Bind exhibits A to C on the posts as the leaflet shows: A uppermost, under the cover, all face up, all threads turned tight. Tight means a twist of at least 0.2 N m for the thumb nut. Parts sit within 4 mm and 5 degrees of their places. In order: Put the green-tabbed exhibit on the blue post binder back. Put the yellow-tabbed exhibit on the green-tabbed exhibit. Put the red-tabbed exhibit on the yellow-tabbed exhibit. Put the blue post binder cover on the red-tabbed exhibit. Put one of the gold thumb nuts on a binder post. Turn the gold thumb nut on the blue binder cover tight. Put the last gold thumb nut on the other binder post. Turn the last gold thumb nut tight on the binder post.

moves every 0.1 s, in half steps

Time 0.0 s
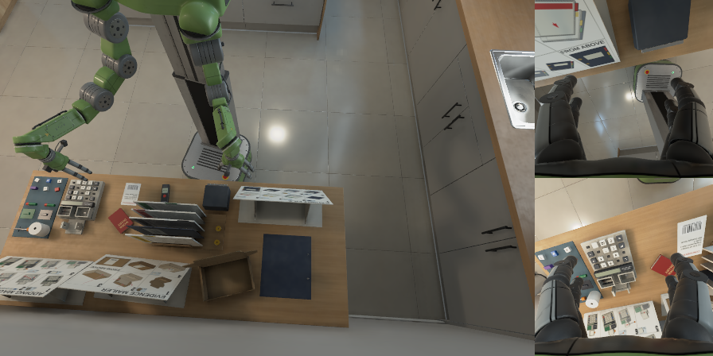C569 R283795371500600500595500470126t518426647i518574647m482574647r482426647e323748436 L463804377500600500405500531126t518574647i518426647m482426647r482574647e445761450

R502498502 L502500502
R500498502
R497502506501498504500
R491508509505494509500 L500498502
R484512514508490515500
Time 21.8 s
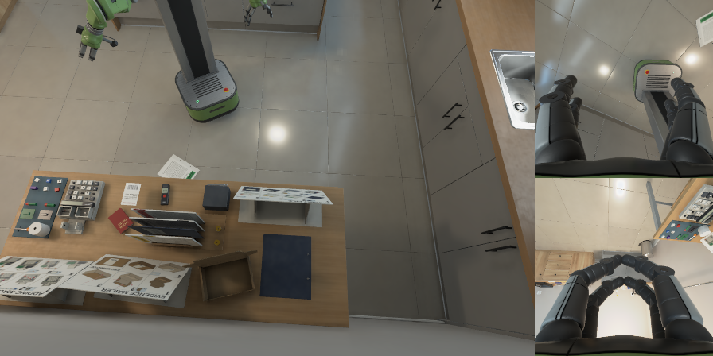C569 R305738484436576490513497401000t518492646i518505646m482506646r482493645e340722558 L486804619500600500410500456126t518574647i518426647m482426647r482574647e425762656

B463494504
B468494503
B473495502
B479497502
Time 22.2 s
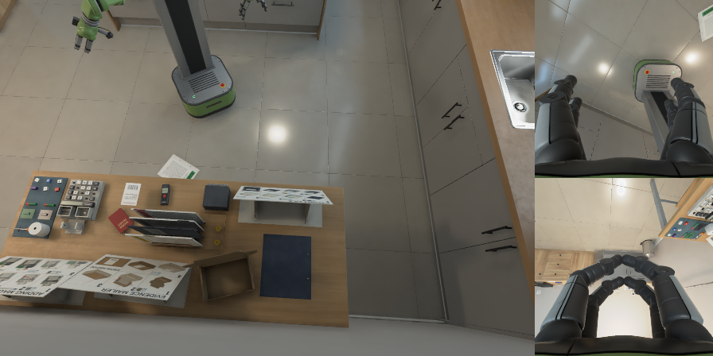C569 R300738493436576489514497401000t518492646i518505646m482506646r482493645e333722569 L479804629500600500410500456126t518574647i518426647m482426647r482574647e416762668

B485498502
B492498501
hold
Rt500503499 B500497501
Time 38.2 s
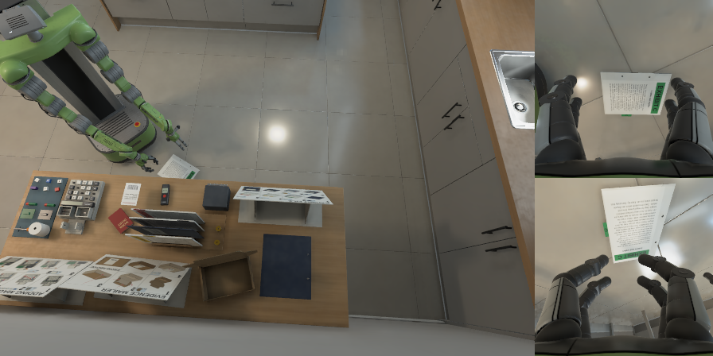C569 R287992464539592498552479583041t518472647i518528647m482528647r482472646e202897496 L325994514500600500585500447126t518574647i518426647m482426647r482574647e268904559

R500540500e500544500 L500540500e500544500
R498544499e500544500 L500542500e501544498
R500544500e501544498 L500544500e503544499
R500542500e500544500 L499542502e500544500
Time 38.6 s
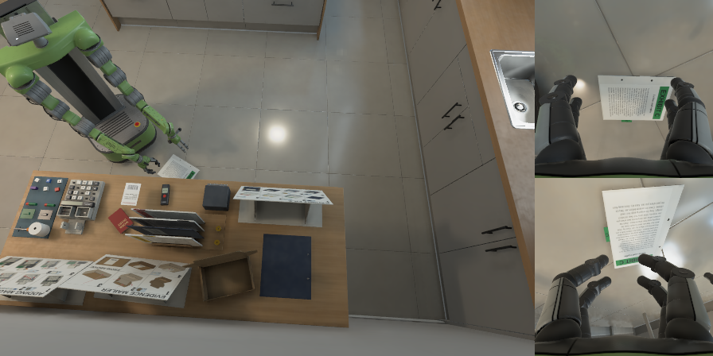C569 R287999464539592498552479583041t518472647i518528647m482528647r482472646e202906496 L325999514500600500585500447126t518574647i518426647m482426647r482574647e268913559

R499542502e500544500 L499542502e500544500
R499542502e500544500 L500540500e500544500
R500542500e501544498 L500542500e501544498
R500542500e501544498 L500544500e501544498
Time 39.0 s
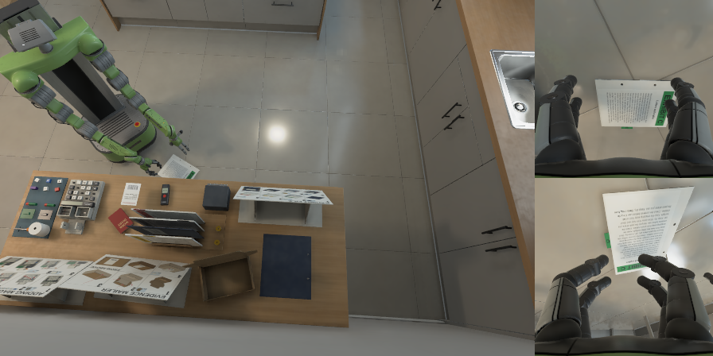C569 R287999464539592498552479583041t518472647i518528647m482528647r482472646e202916496 L325999514500600500585500447126t518574647i518426647m482426647r482574647e268923559

R500544500e501544498 L500544500e501544498
R500544500e500544500 L500542500e500544500
R500544500e501544498 L498542499e501544498
R498540499e500544500 L498542499e500544500
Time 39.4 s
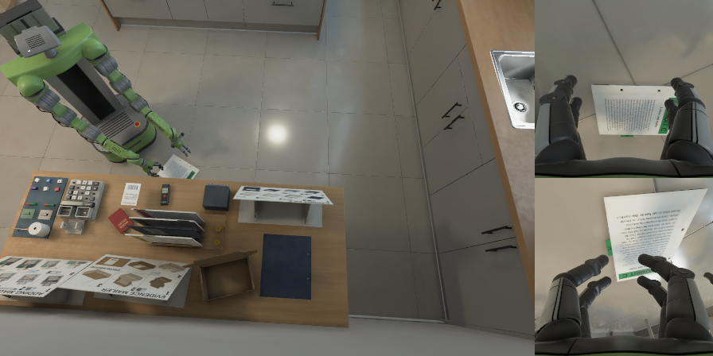C569 R287999464539592498552479583041t518472647i518528647m482528647r482472646e202925496 L325999514500600500585500447126t518574647i518426647m482426647r482574647e268932559

R497544501e500544500 L500544500e501544498
R500542500e500544500 L500542500e500544500
R500544500e503544499 L499544502e500544500
R500540500e500544500 L500542500e500544500
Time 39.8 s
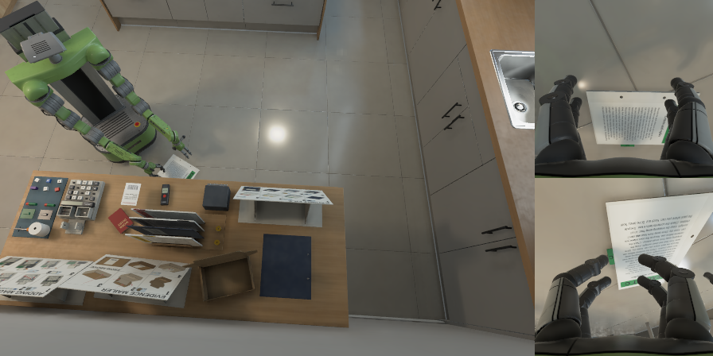C569 R287999464539592498552479583041t518472647i518528647m482528647r482472646e202934496 L325999514500600500585500447126t518574647i518426647m482426647r482574647e268941559

R499540502e499544502 L500538500e500544500
R500532500e497544501 L500532500e499544502
R500526500e497538501 L499526502e496538502
R500516500e497524501 L500516500e499524502
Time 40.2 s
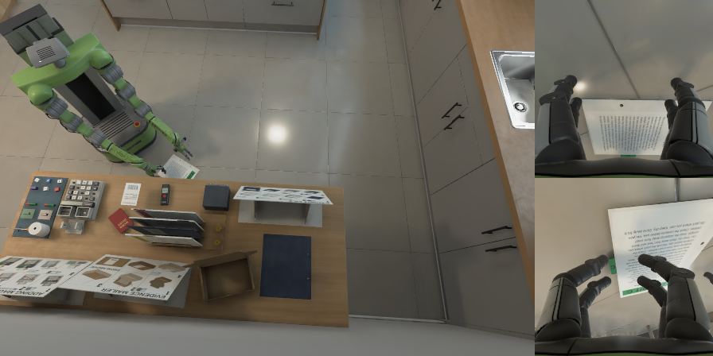C569 R287999464539592498552479583041t518472647i518528647m482528647r482472646e201943496 L325999514500600500585500447126t518574647i518426647m482426647r482574647e268950559

R500508500e501510498 L501508498e501510498
L500502500
hold
hold
hold
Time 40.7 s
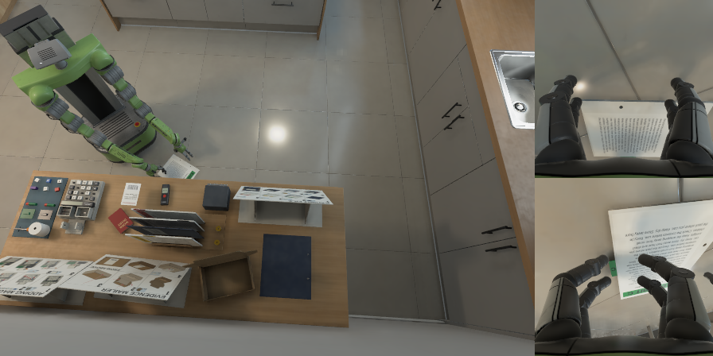C569 R287999464539592498552479583041t518472647i518528647m482528647r482472646e201944496 L325999514500600500585500447126t518574647i518426647m482426647r482574647e268952559

R498508503 L499506497
R497516505 L498512496
R498524508 L495518493
R499526506500498500500 L494522490
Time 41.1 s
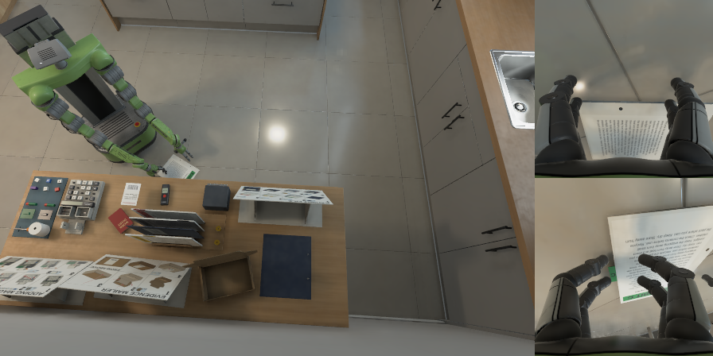C569 R287999465539592498552479583041t518472647i518528647m482528647r482472646e202945496 L324999513500600500585500447126t518574647i518426647m482426647r482574647e268951558

R499522506 L495522493
R499516502 L496518495
R499512502 L497514498
R500506500 L500512500
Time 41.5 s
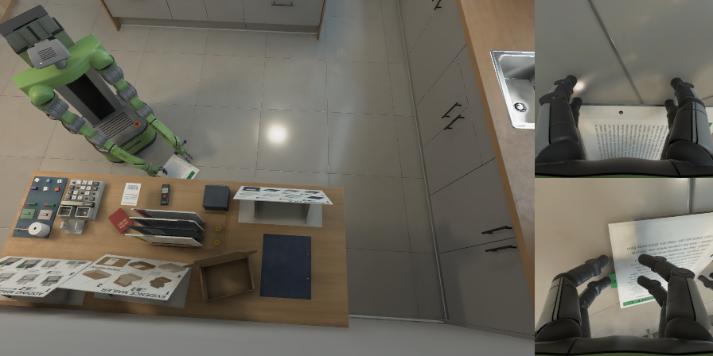C569 R286999466539592498552480583040t519472646i518528647m482528647r482472646e204945495 L323999512500600500585500447126t518574647i518426647m482426647r482574647e270951556

L500508500
L500506500
hold
hold
hold
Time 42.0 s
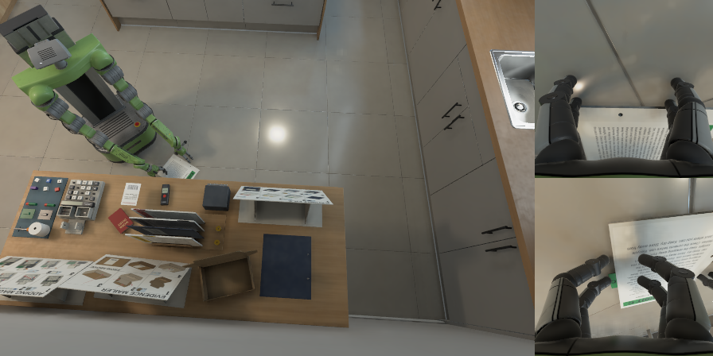C569 R286999466539592498552480583040t519473646i518528647m482528647r482472646e204945495 L323999512500600500585500447126t518574647i518426646m482426646r482574647e270951556

R501506505
R504506509 L500502500
R506506510t500499501
R506506513
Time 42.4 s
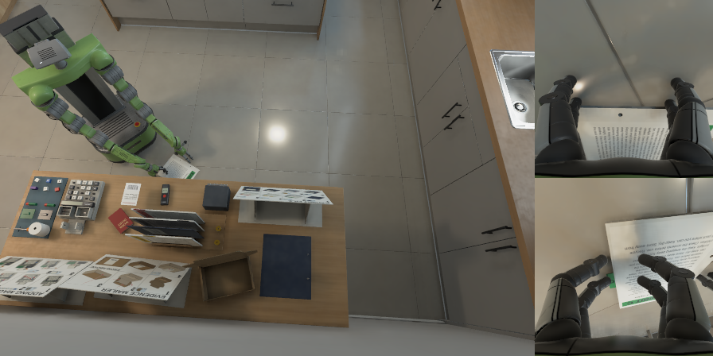C569 R287999466538592498552481583043t519470647i518528647m482528647r482472646e205945495 L323999512500600500585500447126t518574647i518425646m482425646r482574647e271951556

R506508513
R504510514t499503501
R503510511t499505500
Rt500507500 Li500501501m500501501
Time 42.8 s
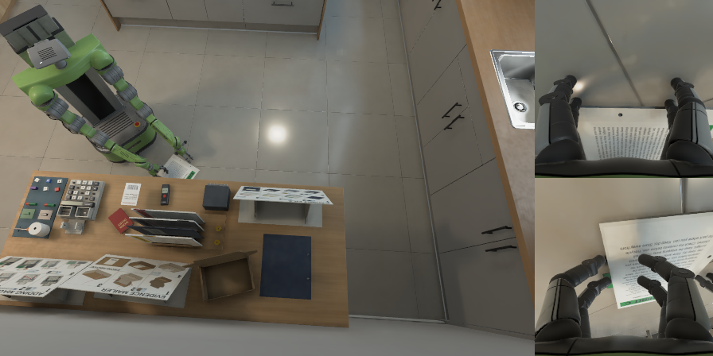C569 R288999468538593497552481583045t518467647i518528647m482528647r482472646e205944496 L323999512500600500585500447126t518574647i518425646m482425646r482574647e271950556

Rt500509500
Rt500509500 Lm500502501
Li500502500
R500506507t501508499 Lm500502500
R499504509t501508499
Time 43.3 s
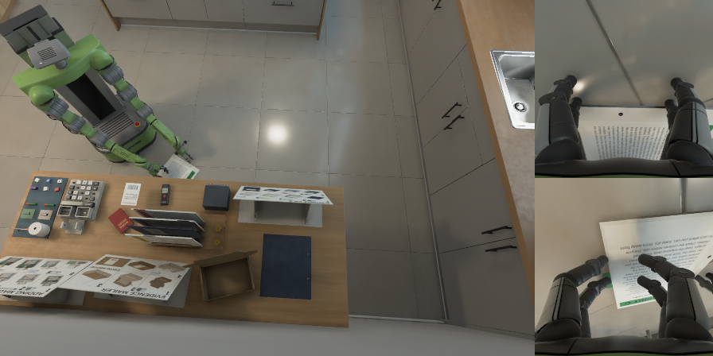C569 R288999468538592497552481583041t518471647i518528647m482528647r482472646e205944496 L323999512500600500585500447126t518574647i518426646m482426647r482574647e271951556

R501504510t501507499
R501502510t501505499
R502502508
hold
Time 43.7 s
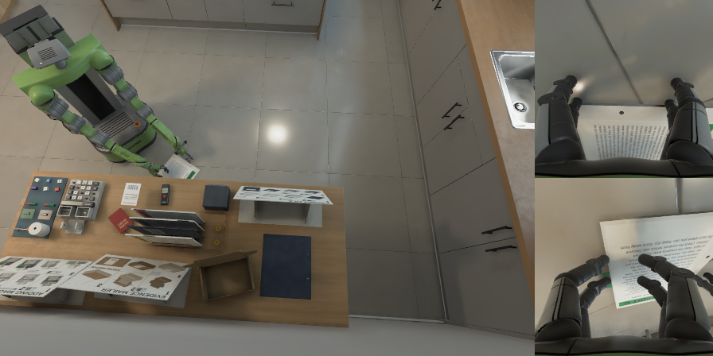C569 R289999469539592498552480583040t519472647i518528647m482528647r482472646e205945496 L324999512500600500584500446126t518574647i518426646m482426646r482574647e271951556

R500496504505500496500
R498488503510502494500t500505498
R497478501514502492500 Li500502501
R499468497516500488500t500502499 Lm500502501
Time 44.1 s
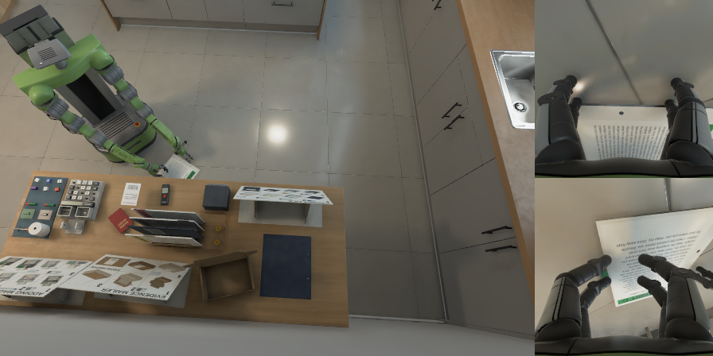C569 R289999469542591503551474582036t519476646i518528647m482528647r482472646e203945496 L324999512500600500584500446126t518574647i518426646m482426646r482574647e271951556

R498464499519500488500t500499500
R499464497519500488500t500496501
R500466500518500489500t500496501 Li500501501
R500468500518500489500
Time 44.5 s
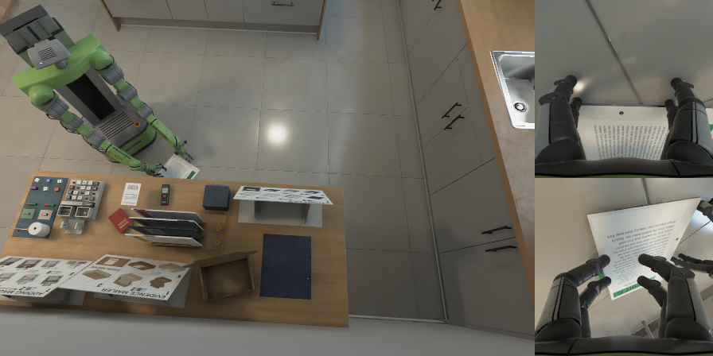C569 R289999469550585515548458577039t519473646i518528647m482528647r482472646e199945495 L324999512500600500584500446126t518574647i518426647m482426646r482574647e271951556

R500468500519500488500
R500470500518498489500t500499500
R499480502510498494500
R502492501504500498500
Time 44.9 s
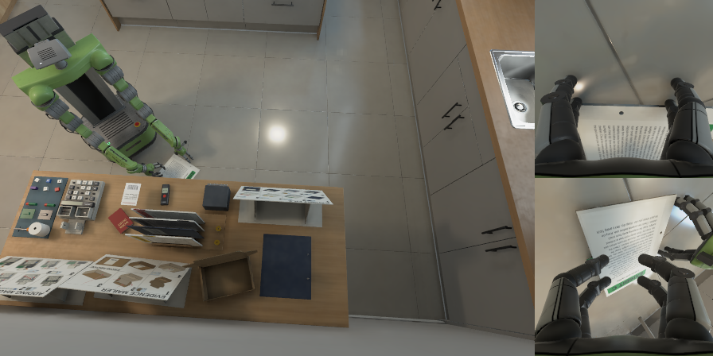C569 R289999470555580523545448573040t519472647i518528647m482528647r482472646e197945494 L324999512500600500584500446126t518574647i518426647m482426646r482574647e271951556

hold
hold
Lr500499500
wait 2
Lr500499501
R500500500 Lm500502501
hold
Li500501500
hold
R500500500t500494500i500506500m500506500r500494500
R502502501496500502500t500489500i500511500m500511500r500489500
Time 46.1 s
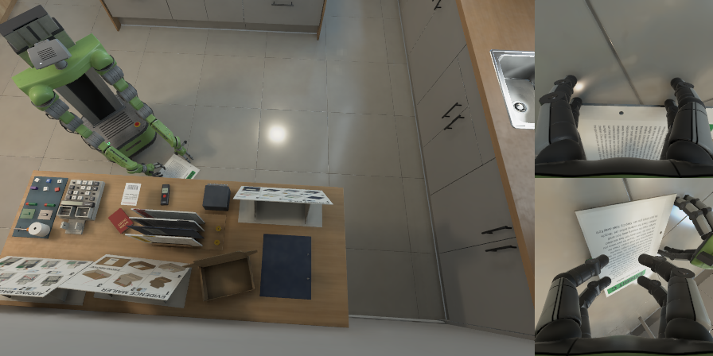C569 R289999470555580523545448572042t519471647i518529647m482529647r482471646e197945494 L324999512500600500584500446126t518574647i518426647m482426647r482574647e271951556

R504504505493500505500t500484500i500516500m500516500r500484500
R504508509490500506500t500483500i500518500m500518500r500482500
R504510509490500506500t500482500i500519500m500519500r500481500
R504510509489500507500t500482500i500519500m500519500r500481500
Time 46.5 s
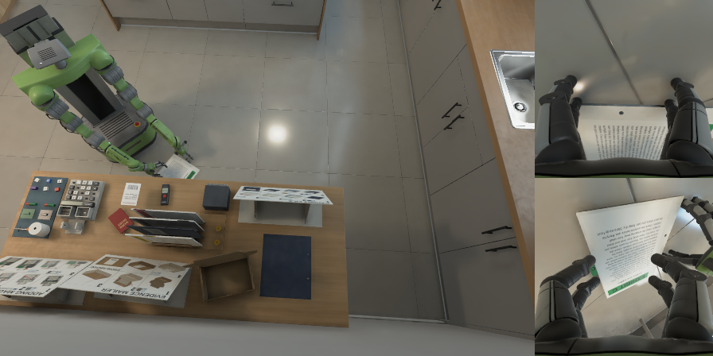C569 R290999471552584518547454575083t519450647i518549647m482549647r482451647e198945495 L324999512500600500584500446126t518574647i518426647m482426647r482574647e271951556

R505508507489500507500t500481500i500518500m500518500r500482500
R506508510489502507500t500486500i500515500m500515500r500485500
R506508510489502507500 Lr500499500
R504510509487500506500
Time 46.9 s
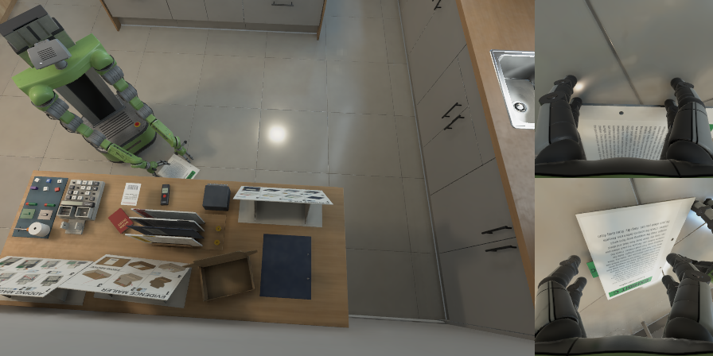C569 R291999472547587512550462578121t519431647i518568647m482568647r482432647e199945497 L324999512500600500584500446126t518574647i518426647m482426647r482574647e271951556

R505510507487500506500
R504510509489500507500
R507510508489500507500
R504510509489500507500
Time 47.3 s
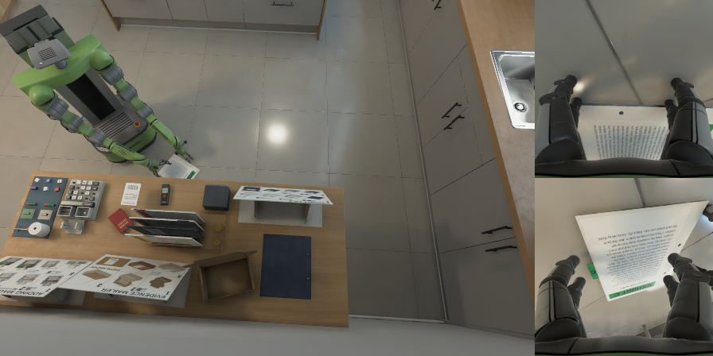C569 R292999474542591504551473581124t519430647i518570647m482570647r482430647e202944498 L324999512500600500584500446126t518574647i518426647m482426647r482574647e271951556

R504510509489500507500 Lr500499500
R504510509489500507500 Lt501500500r500499500
R507508508487502506500 Lr500500499
R507508508488502505500 Lr500500501
